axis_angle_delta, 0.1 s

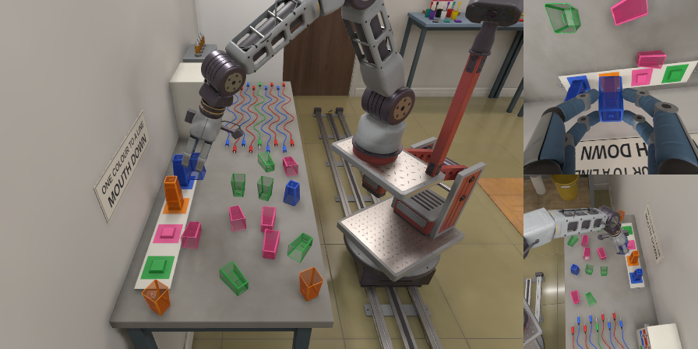R 949 -40 181, 31 -20 -93, 57 82 2, 32, tips 18 -23 147, 18 24 147, -18 23 147, -18 -22 147. Base. Camera 1152 667 680, -39 -69 -61, -87 50 0

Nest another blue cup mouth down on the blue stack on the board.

position: 0.3 -6.4 0.4; rotation: -0.26 -0.45 0.86 2.9; gripper: 1.7; thumb: 0.0 0.5 -0.1; index: 0.0 -0.7 -0.2; middle: 0.0 -0.7 -0.2; ring: 0.0 0.8 -0.2
base: 0.0 0.0 0.0
